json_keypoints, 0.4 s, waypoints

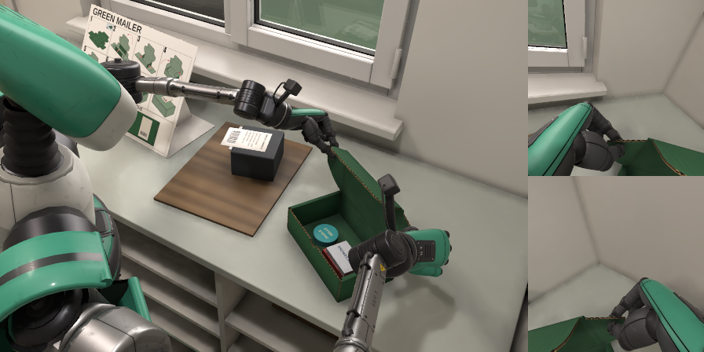R 633 -165 947, 32 64 -70, 89 -45 0, 0, tips 13 39 123, 17 49 125, 6 45 63, -10 42 56, -22 41 51. L 624 110 946, 35 -63 -70, -87 -49 1, 0, tips 14 -40 124, 17 -51 126, 6 -45 63, -10 -42 56, -22 -42 51. Base. Camera 136 -596 1618, 31 68 -66, 91 -41 1
{"right": {"points": [593.9, -241.3, 1030.9, 623.9, -160.0, 947.3, 641.7, -169.1, 947.3], "thumb": [13.5, 38.8, 123.0], "index": [17.3, 49.3, 125.0], "middle": [6.4, 45.3, 62.8], "ring": [-10.4, 42.1, 56.0], "little": [-21.8, 41.4, 51.2]}, "left": {"points": [582.9, 185.6, 1030.2, 615.8, 105.5, 946.5, 633.2, 115.4, 946.3], "thumb": [14.1, -40.1, 123.9], "index": [17.0, -51.0, 125.5], "middle": [6.3, -45.0, 62.7], "ring": [-10.4, -42.2, 56.1], "little": [-22.0, -42.3, 50.9]}, "base": [0.0, 0.0, 0.000]}

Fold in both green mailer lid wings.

{"right": {"points": [557.6, -217.3, 1031.8, 609.3, -147.5, 948.4, 624.0, -161.4, 948.3], "thumb": [19.1, 68.4, 107.7], "index": [23.5, 17.6, 105.9], "middle": [6.4, 44.6, 62.6], "ring": [-10.6, 42.4, 55.6], "little": [-21.2, 40.7, 51.4]}, "left": {"points": [547.1, 159.4, 1030.2, 601.2, 92.1, 946.3, 615.6, 106.8, 946.3], "thumb": [19.3, -73.5, 106.3], "index": [23.4, -16.8, 105.0], "middle": [6.3, -44.2, 63.2], "ring": [-10.6, -42.4, 56.0], "little": [-21.6, -42.3, 50.7]}, "base": [-0.2, 0.1, 0.000]}
